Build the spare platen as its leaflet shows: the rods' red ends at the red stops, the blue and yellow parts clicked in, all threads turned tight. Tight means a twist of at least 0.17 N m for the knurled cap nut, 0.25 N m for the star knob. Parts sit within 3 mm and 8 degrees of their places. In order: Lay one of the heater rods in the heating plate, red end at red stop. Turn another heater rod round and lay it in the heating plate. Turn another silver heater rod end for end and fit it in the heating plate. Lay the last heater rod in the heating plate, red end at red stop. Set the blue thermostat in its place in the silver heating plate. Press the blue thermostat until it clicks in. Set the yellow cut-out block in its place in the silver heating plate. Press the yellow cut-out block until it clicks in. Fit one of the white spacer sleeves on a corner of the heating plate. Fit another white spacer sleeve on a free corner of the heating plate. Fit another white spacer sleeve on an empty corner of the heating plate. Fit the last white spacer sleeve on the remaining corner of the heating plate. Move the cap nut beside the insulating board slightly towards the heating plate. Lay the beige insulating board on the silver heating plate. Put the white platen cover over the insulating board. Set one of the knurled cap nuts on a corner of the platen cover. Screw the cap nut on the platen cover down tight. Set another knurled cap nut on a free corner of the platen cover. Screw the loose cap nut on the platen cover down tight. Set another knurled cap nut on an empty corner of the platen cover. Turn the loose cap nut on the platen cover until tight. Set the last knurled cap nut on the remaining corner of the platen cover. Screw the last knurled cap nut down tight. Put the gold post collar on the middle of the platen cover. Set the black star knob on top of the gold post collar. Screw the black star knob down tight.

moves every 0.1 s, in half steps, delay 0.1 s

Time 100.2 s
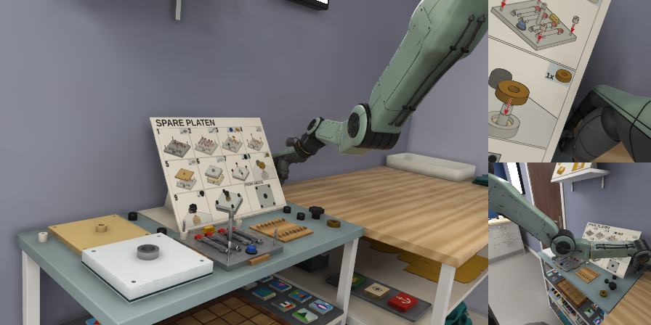C512 R535586584480598494447495585003t519540649i521571650m508552579r487550571e579524479

R562468441498492506500t502514496i502487495m500501498
R549464422493490510500t502515496i502486495m500501498r500501498
R525462404489488515500t502517495i502484494r500501499
R490466397487488518500m500501499
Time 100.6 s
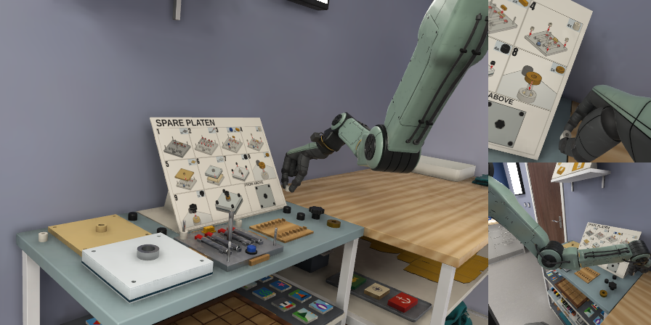C512 R546579569474596491442492581003t519540649i521570650m508553576r487551568e586534465

R460474398484488518500
R438482401482488519500
R427488406484490516500
R425492406489490512500
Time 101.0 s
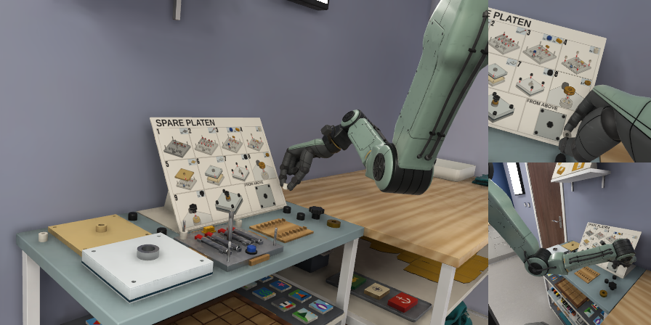C512 R536573547463590479437492577003t519540649i521570650m508554576r487551568e584540452

R424494403494490508500
R423496402499488502500
R423500402505488494500
R424504401511488488500
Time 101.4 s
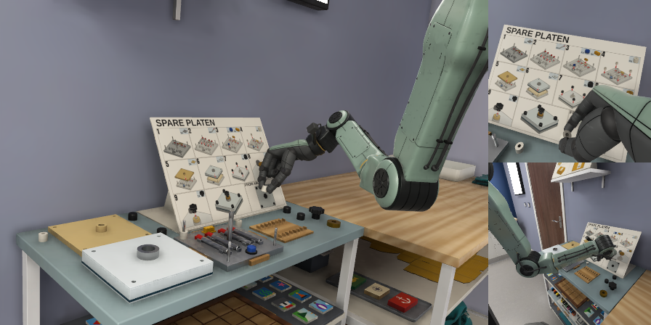C512 R519572525463589474431492572003t519540649i521570650m508554576r487551568e581545438

R427508403514488483500
R433510408517488480500
R445510423517488480500
R463508451511492485500
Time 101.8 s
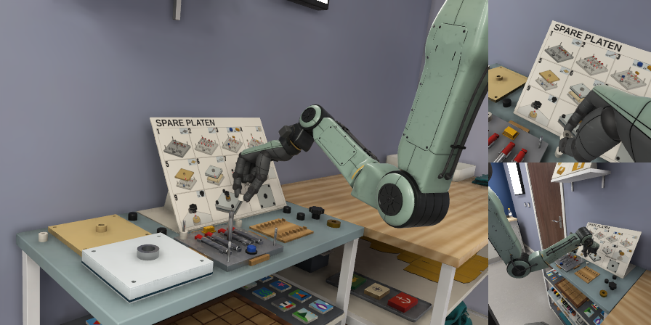C512 R504574505478596483424494565003t519540649i521570650m508554576r487551568e581547425

R480504476506496492500
R494502491
R500502497t503513497i502489497
Rt502508498i501493498r500501499
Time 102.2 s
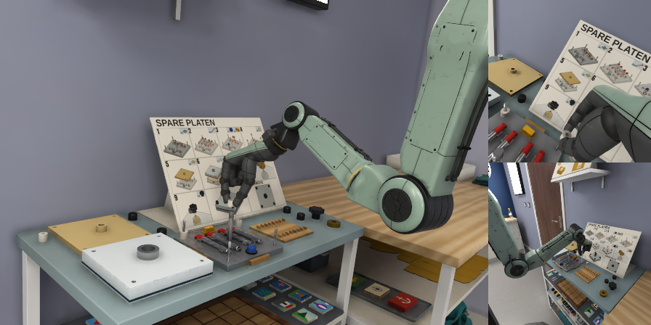C512 R500575500484598487422496563003t520540649i521570650m508554576r487551568e581547424

hold
Rm500500501r499500500
Rr500499501
R502498501
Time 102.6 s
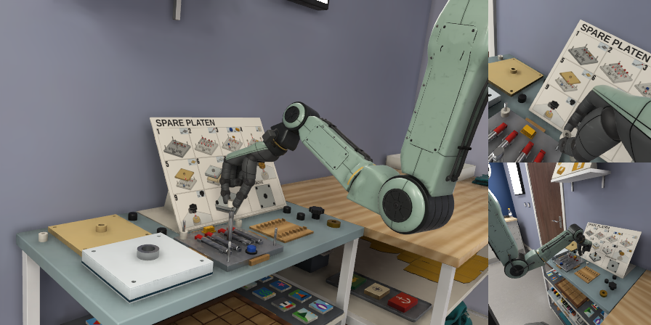C512 R500575500484598486422496563003t520540649i521571650m508554576r486552567e581547424

hold
hold
hold
R500508500
R501516498
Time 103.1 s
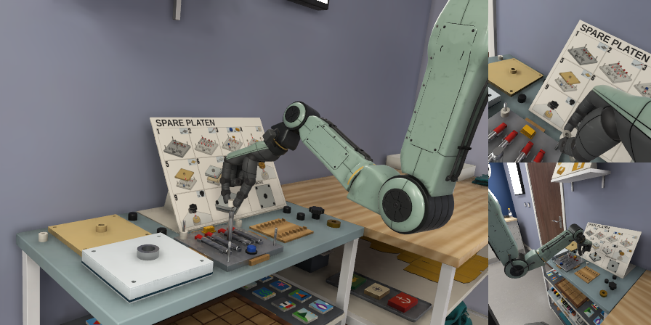C512 R500575500484598486422496563003t520540649i521571650m508554576r487551568e581547424

R500518497
R498516499
hold
hold
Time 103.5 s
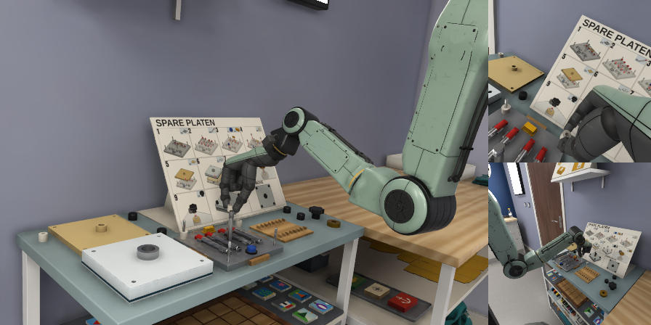C512 R500579500484598486422496563003t520540649i521571650m508554576r487551568e581547423

R502500501
hold
R500502500
R500510500
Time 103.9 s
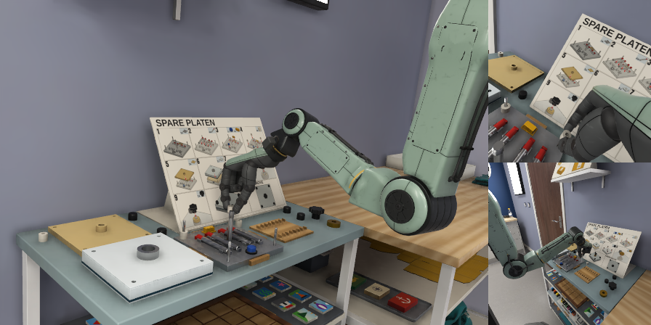C512 R500579500484598486422496563003t520540649i521571650m508554576r487551568e581547423

R500522500
R500532500
R500538500
R500530500
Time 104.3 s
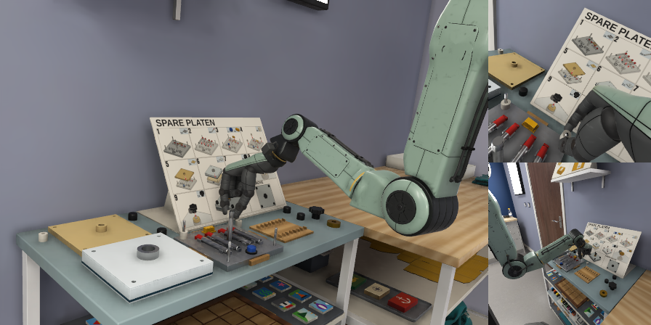C512 R500586500484598486422496563003t520540649i521571650m508554576r487551568e582548422

R500518500t501506498i501494498
R500508500t500502500i500498500
Rt500499500i500501500
hold
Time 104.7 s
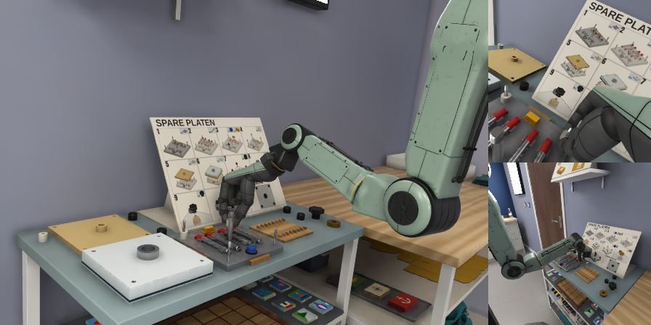C512 R500588500484598486422496563004t520539649i521572651m508554576r487551568e582548422

Rt500499500i500501500
Rt500499500i500501500
Rt500497500i499503500
Rt500493500i499507500m500499503r500499503
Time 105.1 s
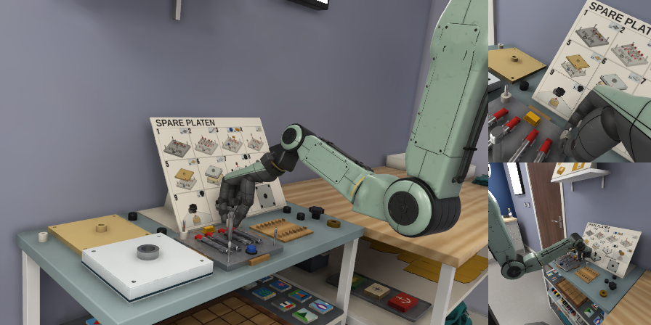C512 R500588500484598486422496563006t520538649i521573651m508554577r487551568e582548421

Rt500491499i499507499m500500505r500499506
Rt500492499i500504499m500499508r500499506
Rt499494500m500501505r500499507
Rt499500500m500500503r500499506
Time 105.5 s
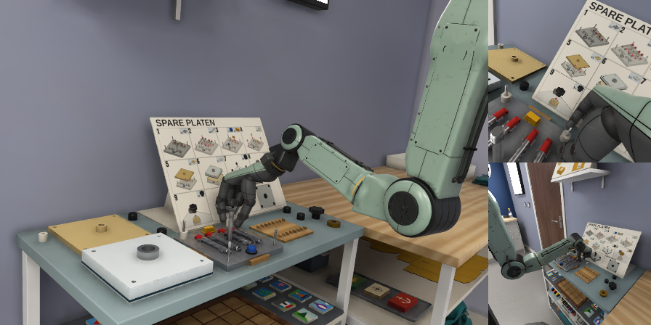C512 R500588500484598486422496563018t520530648i520580650m508553583r487550574e582548421

Rm499500503
Rt500503500m499500503
hold
Rt500502501m500500502r500500501
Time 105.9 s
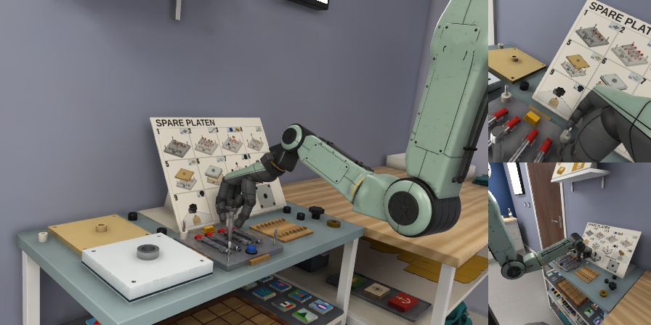C512 R500588500484598486422496563016t520531648i521580650m508554587r487549579e582548421

Rt500502501
hold
Rm500499502
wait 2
R500484500
R498462499t500499499i500501500
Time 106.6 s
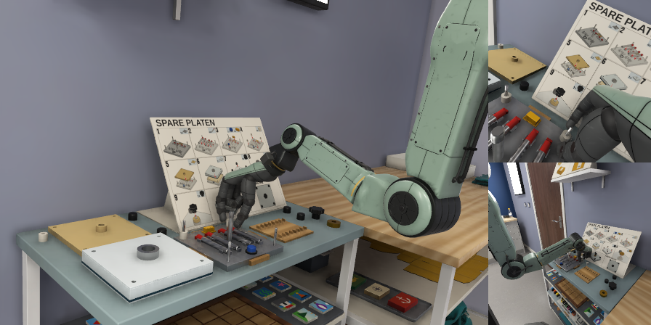C512 R501587500484598486422496563014t520533649i521580650m508552589r487549580e582548422

R496436499i499501500
R492424494501500498500
R473440483
R449466468504496498500
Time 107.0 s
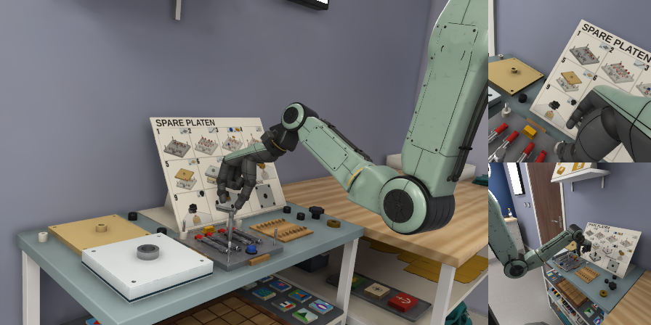C512 R498573498485598487422496563016t519531648i520581650m508552590r487549580e580547424

R422488451505494496500
R401500439505494496500
R392504437507494497500
R390504440506494499500
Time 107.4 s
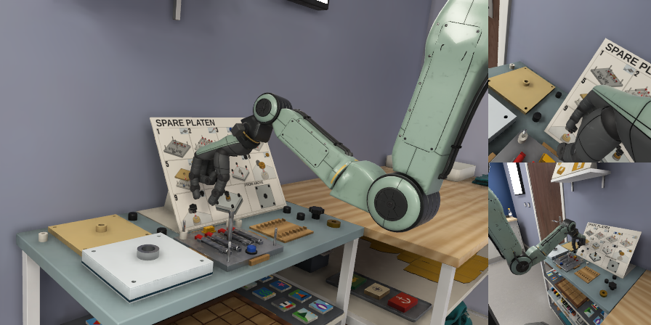C512 R475572485489599492419496559016t519531648i520581650m508552590r487549580e573546425

R389502445506494499500
R388502447507494497500
R383502450507494497500
R383504453504494498500
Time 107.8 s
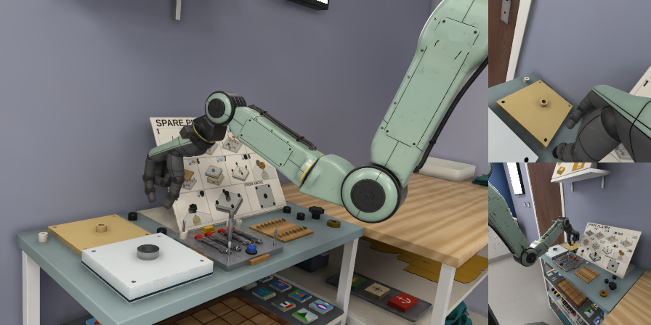C512 R453572475491600495417495555016t519531648i520581650m508552590r487549580e559543428

R383504457504494498500
R382502462506494499500
R383502467506494499500
R386502470506494499500
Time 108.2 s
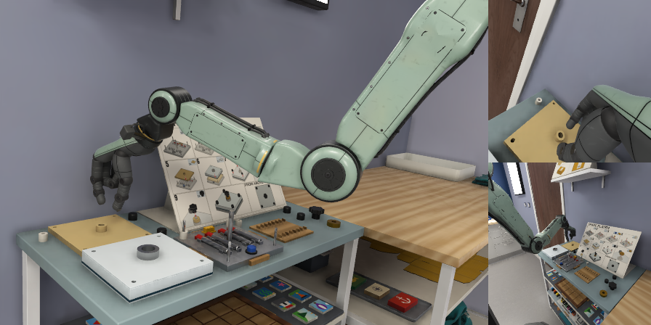C512 R427573467494600499414496551016t519531648i520581650m508552590r487549580e539534430

R397504475
R410508477503496500500
R424518482503496500500
R442536488503498500500
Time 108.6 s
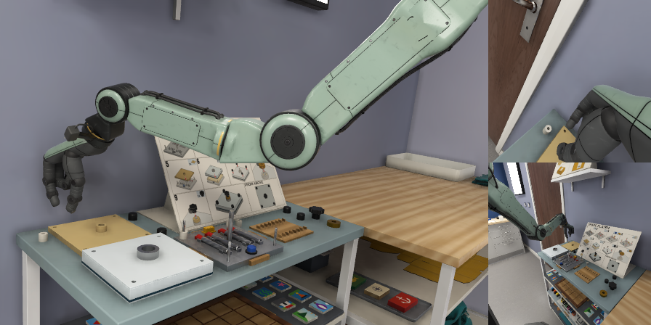C512 R406575461496600501412496548016t519531648i520581650m508552590r487549580e521522430

R460550494
R480544498
R496530502500500503500
R503516502
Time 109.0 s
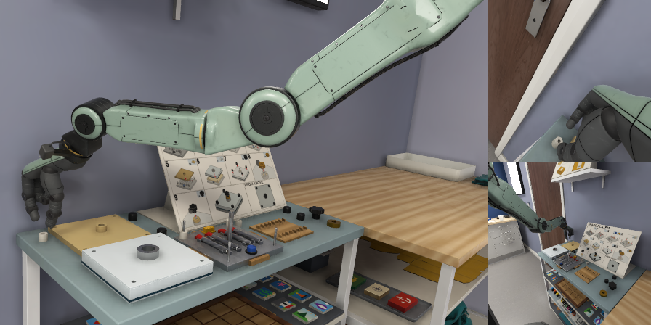C512 R401584460497600502412496548016t519531648i520581650m508552590r487549580e515516430

hold
hold
hold
R499516502
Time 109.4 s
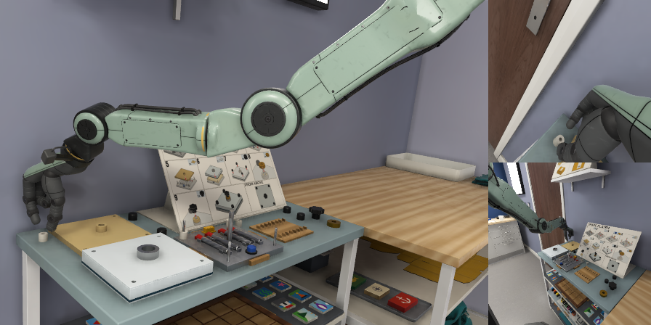C512 R401585460496600502412496548016t519531648i520581650m508552590r487549580e515516430

R499530502t500501500i500499500
R500532500t500504500i500496500
R500526500
R500516500t500504500i501496500
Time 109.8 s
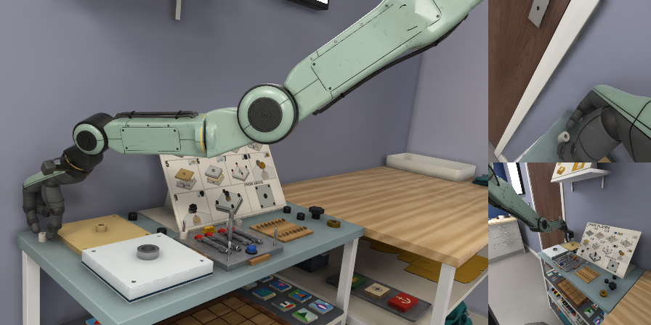C512 R401591460496600502412496548012t520534648i520578650m508552590r487549580e513514430

Rt500503500i501496500
Rt500503500i500496500
Rt500504500i500496500
Rt500504500i500496500
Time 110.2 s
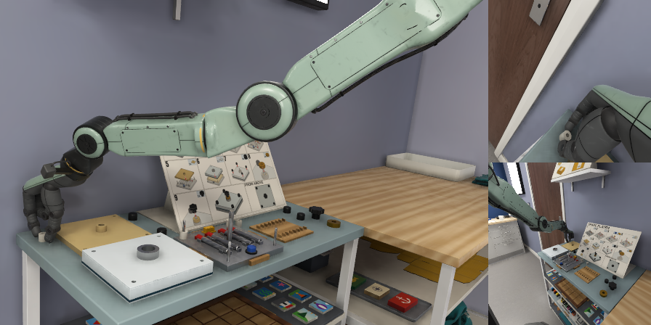C512 R401592460496600502412496548007t520536649i521574650m508552590r487549580e513514430

Rt500504500i501496500
Rt500505500i501496500
Rt500501500i500499500
R502502501t500507498i500495498m500500499r500500499
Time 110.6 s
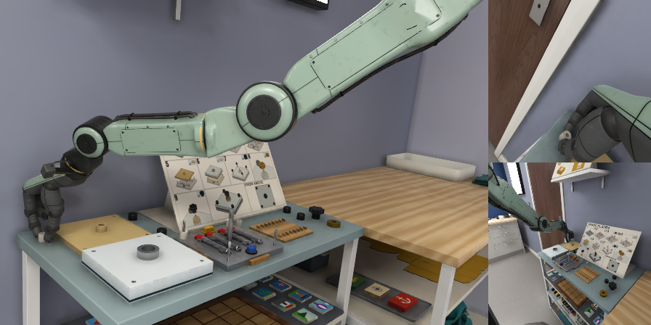C512 R401591460496600502412496548005t520538649i522571650m508552590r487549580e513514430

R502490501t501513496i501489496m500500496r500500496
R503476500t501516495i502486495
R513460499m500500496r500500496
R530456497i503485495m500500496r500500497
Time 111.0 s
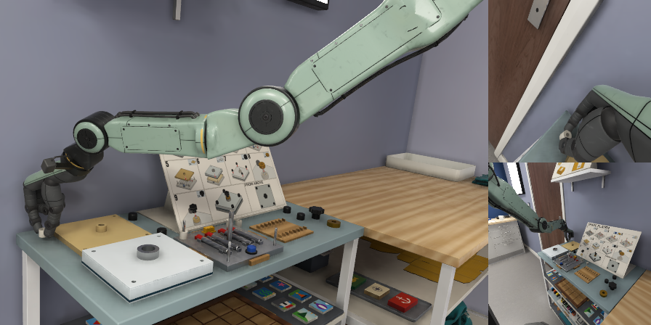C512 R402587460496600502412495548002t519540648i521570650m508552586r487549576e516517430

R548468495t502514496m500500496r500500497
R556482494m500500496r500500497
R546492494m500500496r500501497
R527496497
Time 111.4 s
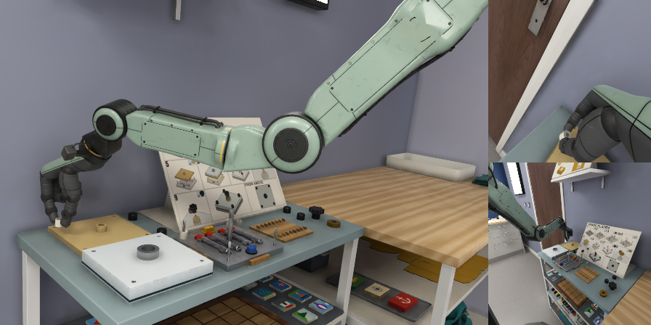C512 R412581459495600502412495548002t519540648i523570650m508553581r487549572e527528428

R511500498i501486495m500500497r500501497
Rt503515495m500501497r500501497
hold
R502500501
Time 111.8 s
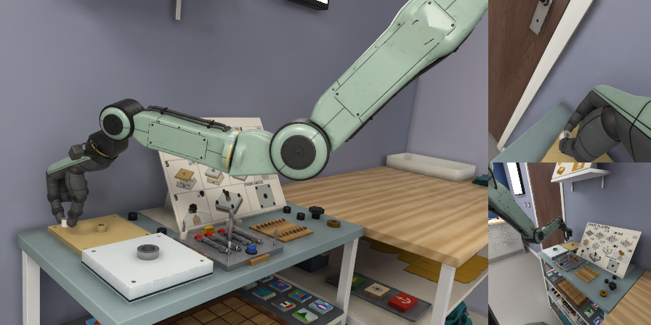C512 R414581459496600502412495548003t519540648i521570650m508554577r487551568e529528427

R502500501m500501499r500501499
R499500502 B499500500
R494500505 B497500500
R491500509 B495500500
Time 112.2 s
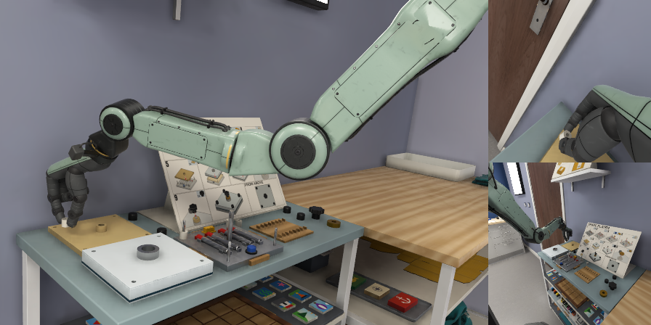C512 R414582459496600502412496548003t519540648i521570650m508555576r487552568e528528427

R492498511 B493500500
R491498513 B491500500
R487498515 B489500500
R484500518 B488500500
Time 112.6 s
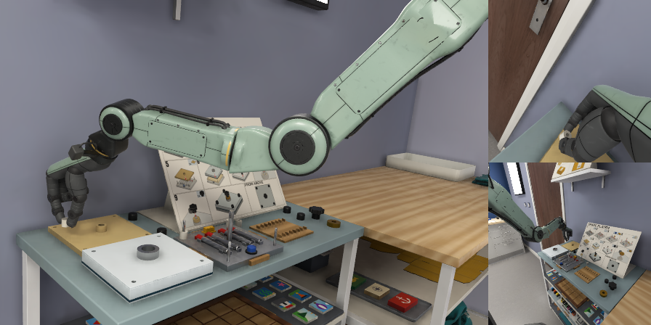C512 R414582459496600501412496548003t519540648i521570650m508555576r487552568e528525426

R480498520 B487500500
R480500520 B486500500
R481498523 B485500500
R481498523 B484500500
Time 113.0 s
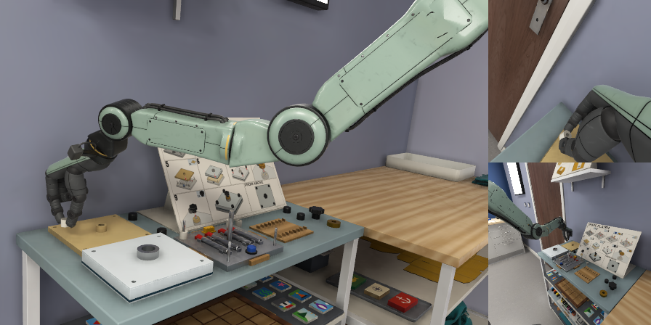C512 R413582459496600501412496548003t519540648i521570650m508555576r487552568e527521424

R481498523502500501500 B484500500
R481500523 B485500500
R479500522 B486500500
R480498520 B486500500
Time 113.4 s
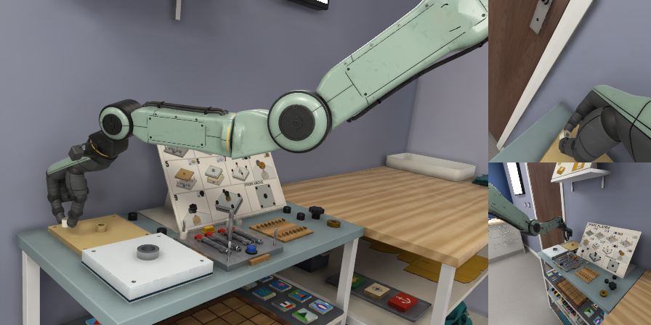C512 R413582459496600502412495548003t519540648i521570650m508555576r487552568e526514423

R483500520 B487500500
R486500517 B488500500
R487498515 B490500500
R489500515 B492500500
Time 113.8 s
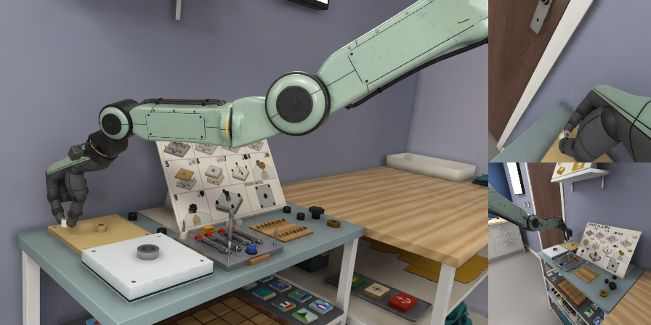C512 R414581459496600502412495548003t519540648i521570650m508555576r487552568e525508421

R492500511 B494500500
R494500505 B495500500
R496500502
hold
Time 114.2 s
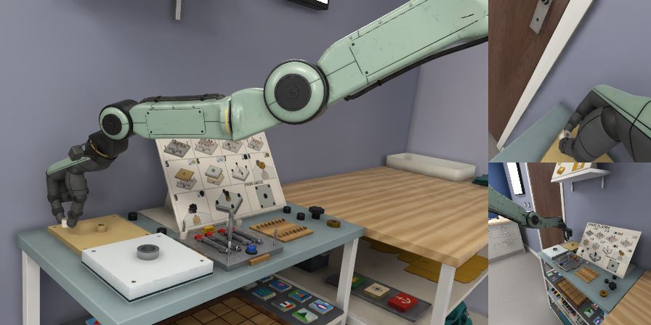C512 R414582459496600502412495548003t519540648i521570650m508555576r487552568e524504421

hold
R502502501
hold
hold
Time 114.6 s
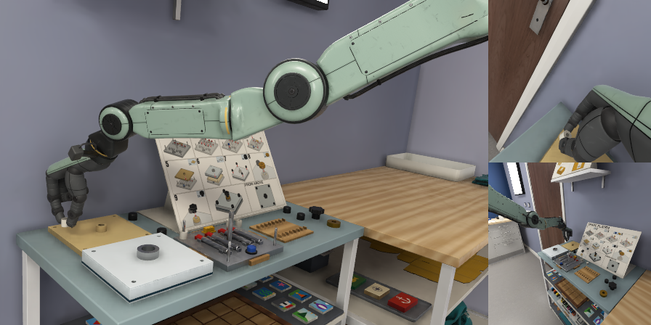C512 R414582459496600502412495548003t519540648i521570650m508555576r487552568e524504421

hold
hold
hold
R506482499
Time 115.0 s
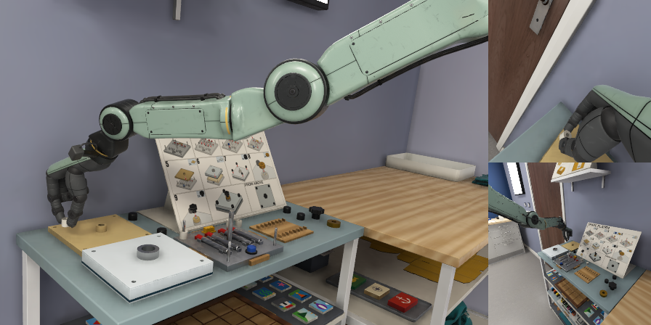C512 R414582459496600502412495548003t519540648i521570650m508555576r487552568e524504421

R513466499
R530472497
R544482494
R549490493
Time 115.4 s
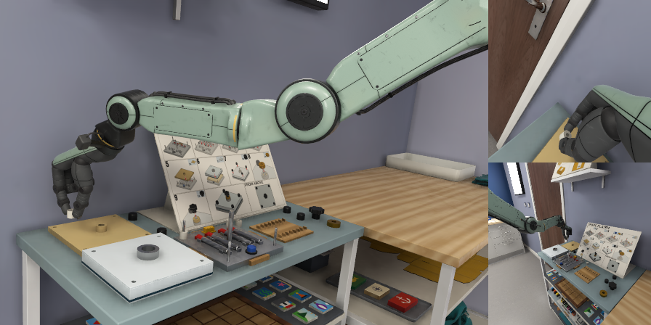C512 R419576458495600502412495548003t519540648i521570650m508555576r487552568e532515419

R555490493
R567494492
R575496492
R583498491
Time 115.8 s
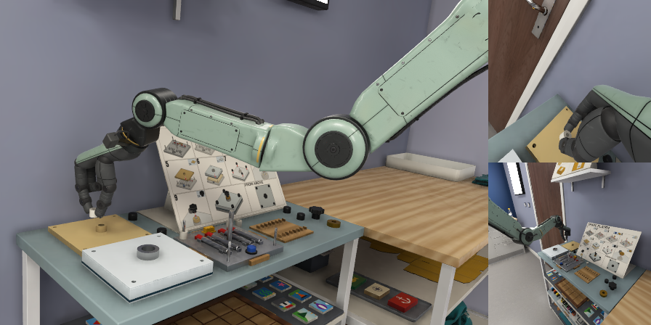C512 R436573456495600503412494548003t519540648i521570650m508555576r487552568e546527416

R593498491
R601496489
R611494486t503514496
R621496486
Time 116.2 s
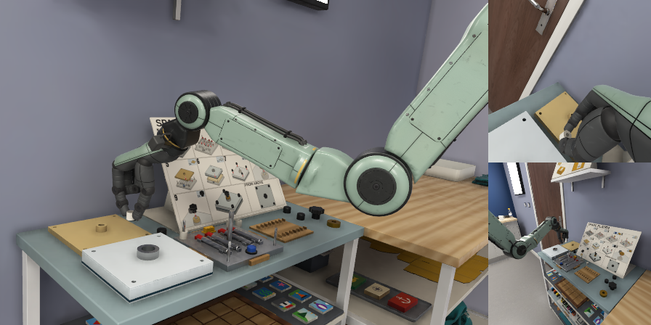C512 R455572453495600503412494548003t520540648i521570650m508555576r487552568e564539411

R624496486
R624496486
R624496486
R623496487
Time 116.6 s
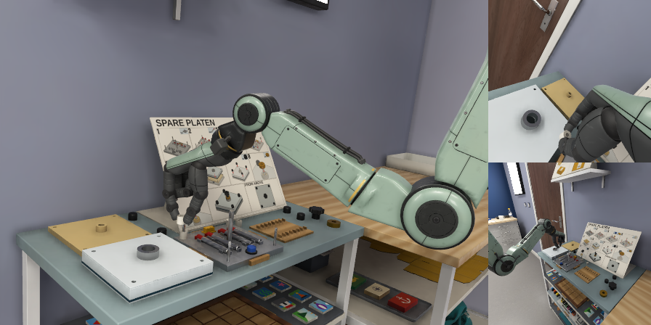C512 R483571450495600503412494548003t520540648i521570650m508555576r487552568e587546403

R605502487497500498500
R581510490
R549520493
R520528500
